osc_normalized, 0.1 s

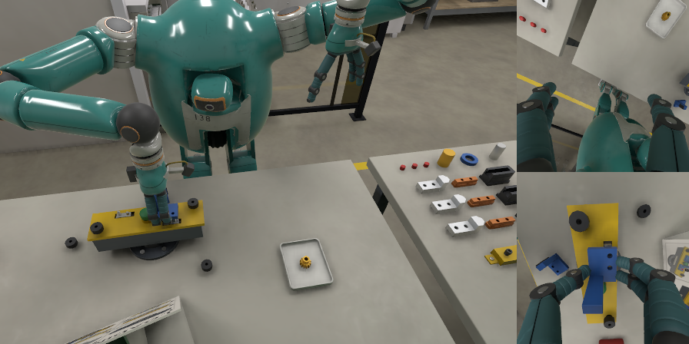R 447 -160 968, 2 -1 -100, 100 -1 2, 33, tips 0 -26 145, 12 25 146, -12 25 146. L 300 270 1152, 1 0 -100, 42 -91 1, 126, tips 0 75 145, 12 -74 147, -12 -74 147. Base. Camera 939 -50 1548, -69 15 -70, 20 98 2

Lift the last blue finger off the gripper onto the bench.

[-0.001, 0.007, 0.030, 0.000, 0.000, 0.000, 0.70, 0.000, 0.000, 0.000, 0.000, 0.000, 0.000, 0.000, 0.000, 0.000, 0.000, 0.000, 0.000, 0.000, 0.000, 0.000, -1.00, 0.000, 0.000, 0.000, 0.000, 0.000, 0.000, 0.000, 0.000, 0.000, 0.000, 0.000, 0.000]
